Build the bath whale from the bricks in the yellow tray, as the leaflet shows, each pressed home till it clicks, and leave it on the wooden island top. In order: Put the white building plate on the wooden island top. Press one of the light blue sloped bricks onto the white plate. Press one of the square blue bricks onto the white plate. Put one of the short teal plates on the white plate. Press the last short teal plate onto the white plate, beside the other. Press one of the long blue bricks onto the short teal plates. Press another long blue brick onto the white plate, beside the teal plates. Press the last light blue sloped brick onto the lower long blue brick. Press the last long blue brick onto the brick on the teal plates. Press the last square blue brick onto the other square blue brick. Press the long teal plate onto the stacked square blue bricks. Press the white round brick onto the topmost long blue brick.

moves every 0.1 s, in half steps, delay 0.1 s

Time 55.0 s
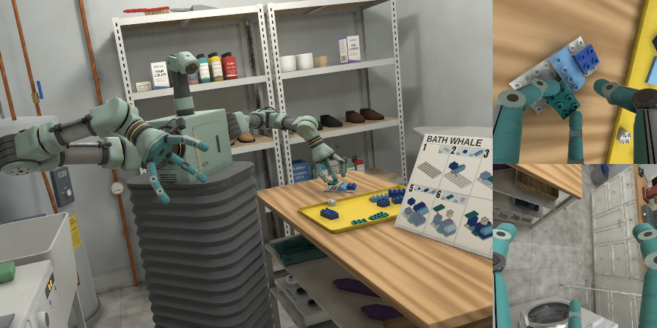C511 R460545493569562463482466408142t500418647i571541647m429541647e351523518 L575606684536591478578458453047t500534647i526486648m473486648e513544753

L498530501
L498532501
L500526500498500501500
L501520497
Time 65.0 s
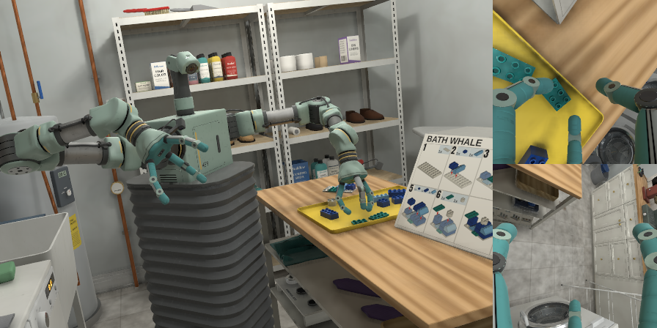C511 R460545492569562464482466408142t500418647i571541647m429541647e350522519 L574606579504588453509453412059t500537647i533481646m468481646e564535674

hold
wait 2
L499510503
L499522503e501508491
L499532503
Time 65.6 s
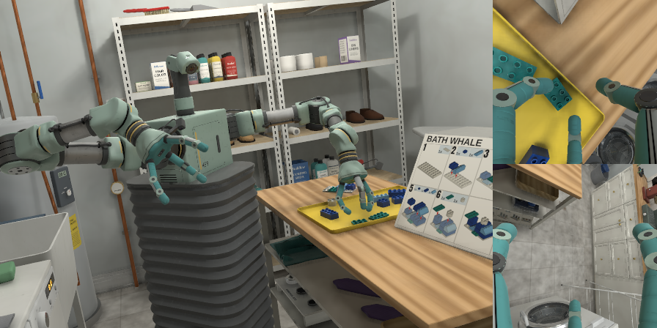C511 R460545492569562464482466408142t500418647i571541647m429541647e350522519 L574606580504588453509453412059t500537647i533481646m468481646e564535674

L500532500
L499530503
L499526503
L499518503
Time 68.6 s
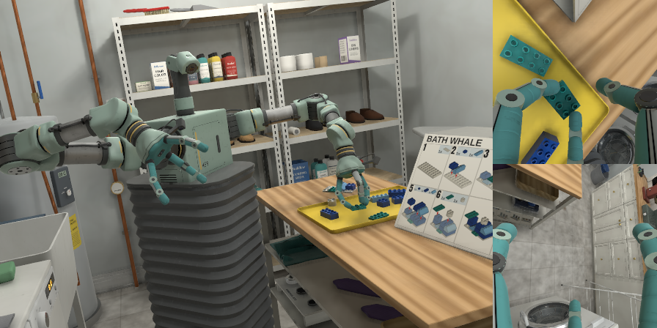C511 R460545492569562464482466408142t500418647i571541647m429541647e350522519 L575602591508588454515453413049t500537647i527486647m473486647e562531689

L507500654501466502500e459498635
L507500654501466502500e450500634
L507502654500464500500e440504631
L506502652500464500500
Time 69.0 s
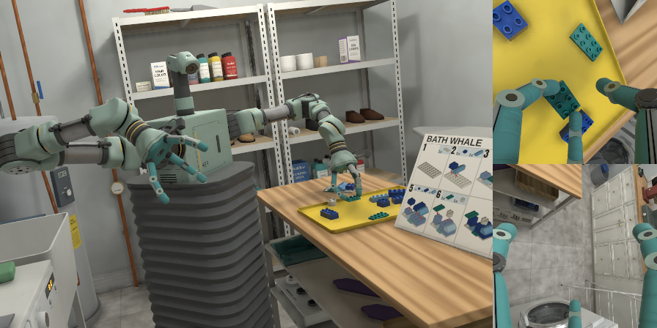C511 R460545493569562464482466408142t500418647i571541647m429541647e350522519 L576602612515588456529453417049t500537647i527486647m473486647e557531705

L505502653500466500500
L505500653501466502500
L505500655501466502500
L506500652501466502500
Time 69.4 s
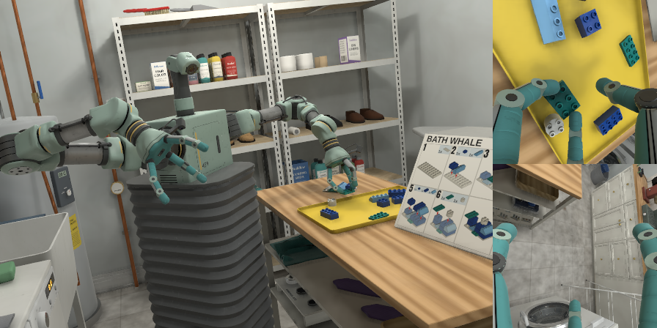C511 R460545493569562464482466408142t500418647i571541647m429541647e351523518 L577603637523588459545453424049t500537647i527486647m473486647e545534726

L506502652500466500500
L506502652500466500500
L506502652500464500500
L506500652501464502500
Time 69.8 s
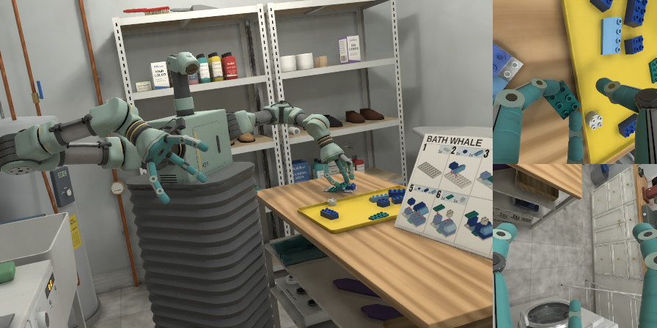C511 R460545493569562464482466408142t500418647i571541647m429541647e351523518 L579603661530588464559453434049t500537647i527486647m473486647e528539743

L507500648503466501500
L508502639503468501500e408530545
L505510610502476499500
L502518577500482500500
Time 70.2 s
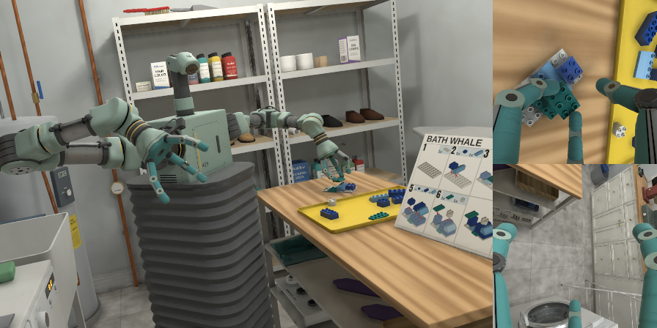C511 R460545493569562463482466408142t500418647i571541647m429541647e351523518 L580603685535589470570454446049t500537647i527486647m473486647e512544753

L498518539
L498512518
hold
hold
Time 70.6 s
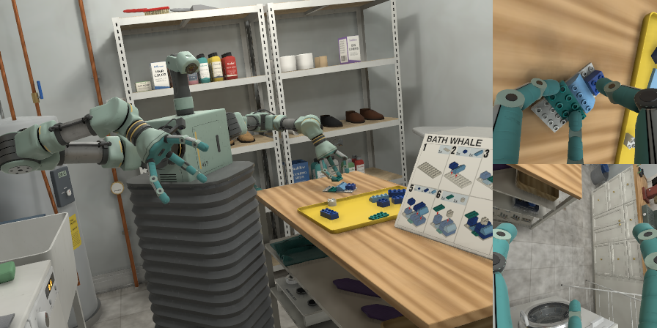C511 R460545493569562463482466408142t500418647i571541647m429541647e351522518 L581606695537589473574454452049t500537647i527486647m473486647e505546756

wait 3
L497498497
hold
hold
L499498498
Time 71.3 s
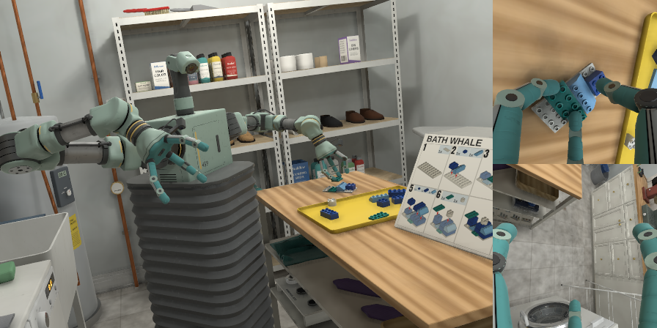C511 R460545493569562463482466408142t500418647i571541647m429541647e351522518 L581606695537589473574454452049t500537647i527486647m473486647e505546756

hold
hold
hold
L498508501498500505500
L499516503493500509500
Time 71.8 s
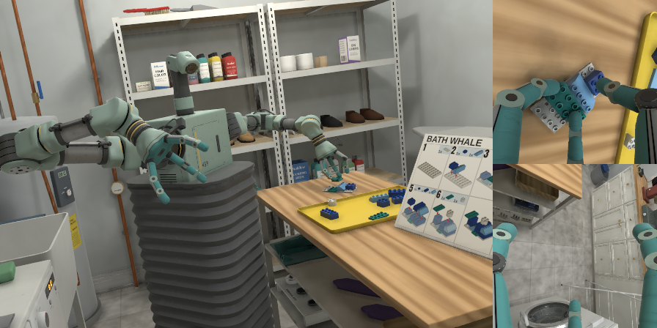C511 R460545493569562463482466408142t500418647i571541647m429541647e351522518 L581606694537589473574454452049t500537647i527486647m473486647e506546755

L500526504
L499528503
L499524498
L499520496
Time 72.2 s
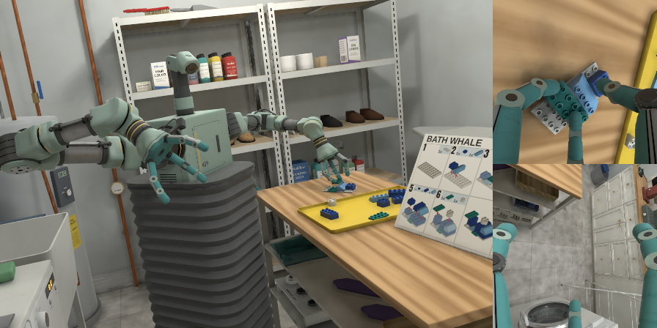C511 R460545493569562463482466408142t500418647i571541647m429541647e351522518 L581609695534589471576456453049t500537647i527486647m473486647e506546755

L500514496
L500512496
hold
hold
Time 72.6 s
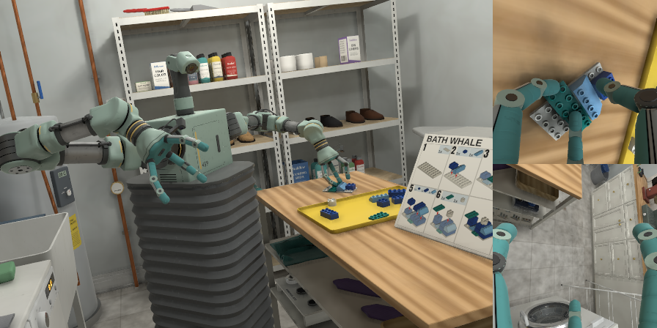C511 R460545493569562463482466408142t500418647i571541647m429541647e351522518 L581612694534589470576456453049t500537647i527486647m473486647e508546755

L497500499
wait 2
L497506499
L499510498
L499516498504500499500
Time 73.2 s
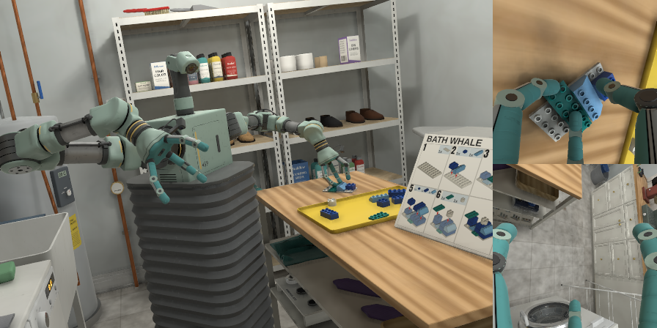C511 R460545493569562463482466408142t500418647i571541647m429541647e351522518 L581613694534589470576456453049t500537647i527486647m474486647e508546755

L499516498507500497500i497499500m503500500
L499518496514500492500i494499499m504498500
L499518496519500488500i492498499m506496501
Li489497498m507493502
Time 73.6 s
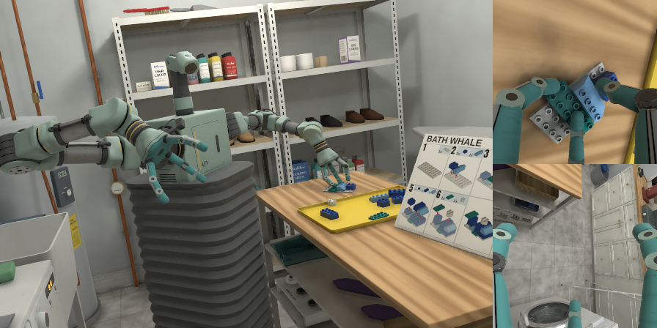C511 R460545493569562463482466408142t500418647i571541647m429541647e351522518 L581613693536590475575456450048t500537647i528487647m474489645e509545754

L502516499i485496496m509491502
L503512503502498499500i483496495m509491502
L504508505495498504500i481497495
L503502507492496507500i480498494m509491502
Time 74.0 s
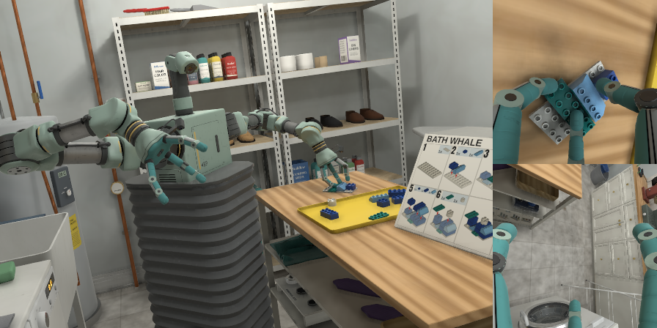C511 R460545493569562464482466408142t500418647i571541647m429541647e351522518 L580613693538590476574456449049t500537647i529484648m476488646e509545754

L503498507490498508500m509491502
L500498506491498506500m508491501
Li482502494m509491499
Li484505495m511493497
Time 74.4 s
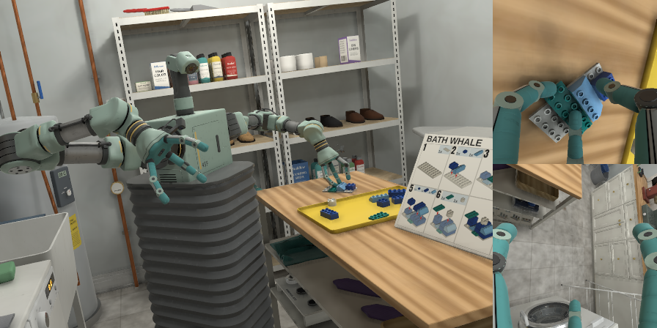C511 R460545493569562463482466408142t500418647i571541647m429541647e351522518 L581612693534590472576456452051t500537647i526480648m473485649e509545754

Li486509495m510493496
Li488512495
hold
hold
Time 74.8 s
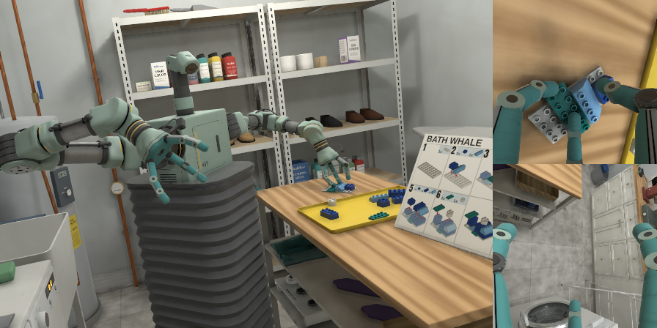C511 R460545493569562463482466408142t500418647i571541647m429541647e351522518 L581612694534589471576456452051t500537647i526485648m472483648e508545755

hold
hold
Li510494500m499503499
Li509494500m498504498
Lm498505498
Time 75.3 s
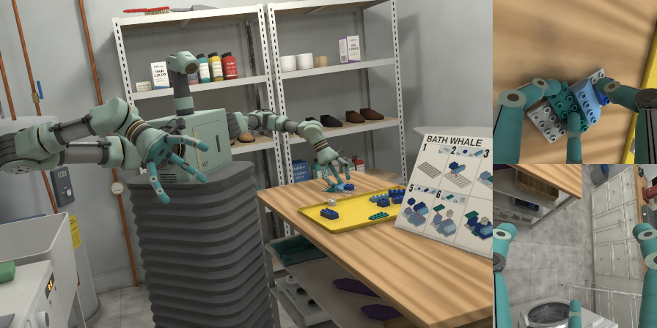C511 R460545493569562463482466408142t500418647i571541647m429541647e351522518 L581613694534589471576456453050t500537647i526487647m473483647e508545755

Li505497500m498502500
Li500499500m500498501
hold
hold
Li498500499m501498500
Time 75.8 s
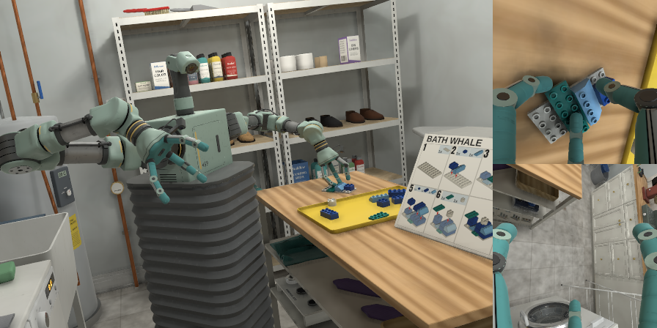C511 R460545493569562463482466408142t500418647i571541647m429541647e351522518 L581613694535589472576456452056t500537647i534481647m472485646e508545755

Lm501497501
Lm501499501
hold
Lm499501500
Lm498501500
Lm497501499
Lm499500500
L497498499
L496488500503502503500m501499500
L493478498509506507500m501499500
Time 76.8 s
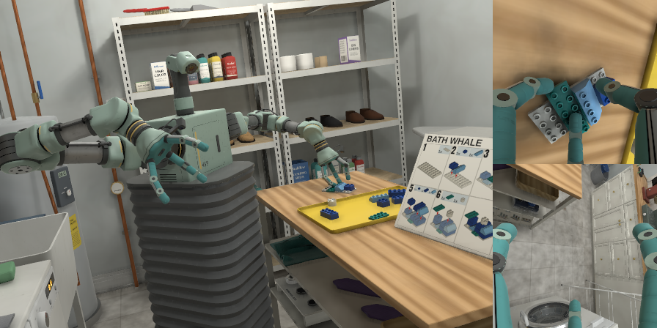C511 R460545493569562463482466408142t500418647i571541647m429541647e351522518 L581613694535589472576456452055t500537647i532481646m471485647e508545755

L490480496516512513500
L486488493523518519500
L484498493523518519500
L487500494519516516500
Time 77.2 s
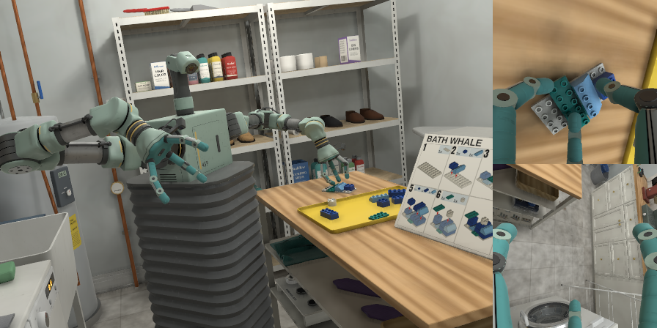C511 R460545493569562463482466408142t500418647i571541647m429541647e351522518 L579610693528593476576463446055t500537647i532481646m472484647e511544753

L490500497513510510500
hold
L496500500
hold
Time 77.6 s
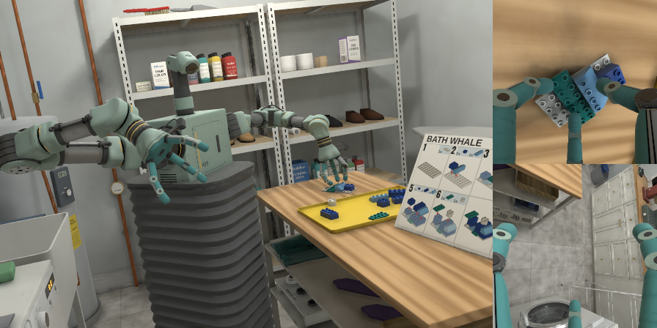C511 R460545493569562463482466408142t500418647i571541647m429541647e351522518 L578611693519597483574474438055t500537647i532481646m472484647e516542751

hold
Lt500522500i494504502m506504502
hold
Lt500522499i494504502m506504501
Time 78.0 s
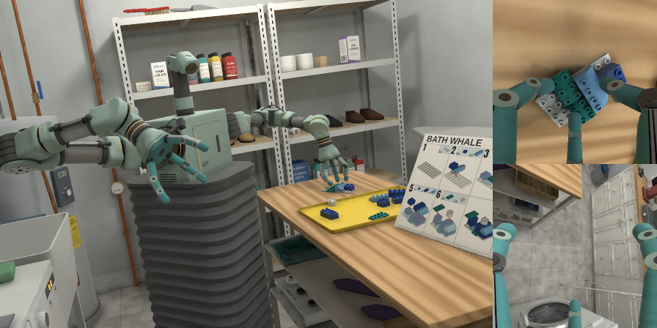C511 R460545493569562463482466408142t500418647i571541647m429541647e351522518 L578611693519597483574474437061t500553647i529483648m475486648e516542751

Lt500512499i493504501m508505500
Lt500507500i492505501m509505500
Li491505500m509505499
Li490506498m508505498
